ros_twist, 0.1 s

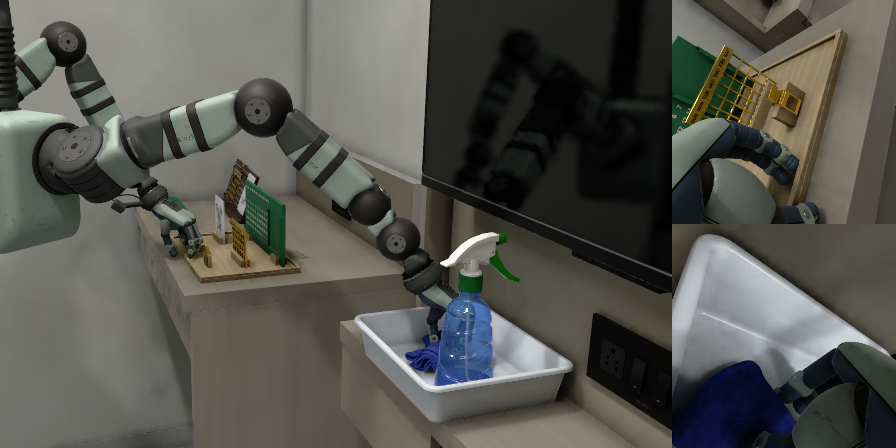R 334 -742 -3, 0 3 -100, 32 -95 -2, 14, tips 12 13 105, 18 40 105, 2 40 106, -11 39 103. L 408 -72 19, 7 -6 -100, -35 93 -8, 26, tips 12 -21 104, 20 -60 106, 5 -58 105, -8 -34 55. Base. Camera -757 -1221 507, 81 53 -25, 55 -84 2

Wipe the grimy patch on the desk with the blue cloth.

right_twist: {linear: {x: 0.000, y: 0.000, z: 0.000}, angular: {x: 0.00, y: 0.00, z: 0.00}}
right_gripper: {position: 0.000}
right_thumb: {thumb_x: 0.000, thumb_y: 0.000, thumb_z: 0.000}
right_index: {index_x: 0.000, index_y: 0.000, index_z: 0.000}
right_middle: {middle_x: 0.000, middle_y: 0.000, middle_z: 0.000}
right_ring: {ring_x: 0.000, ring_y: 0.000, ring_z: 0.000}
left_twist: {linear: {x: -0.072, y: 0.053, z: -0.002}, angular: {x: 0.00, y: 0.00, z: 0.00}}
left_gripper: {position: 0.026}
left_thumb: {thumb_x: 0.000, thumb_y: 0.000, thumb_z: 0.000}
left_index: {index_x: 0.000, index_y: 0.000, index_z: 0.000}
left_middle: {middle_x: 0.000, middle_y: 0.000, middle_z: 0.000}
left_ring: {ring_x: 0.000, ring_y: 0.000, ring_z: 0.000}
cmd_vel: {linear: {x: 0.000, y: 0.000}, angular: {z: 0.00}}
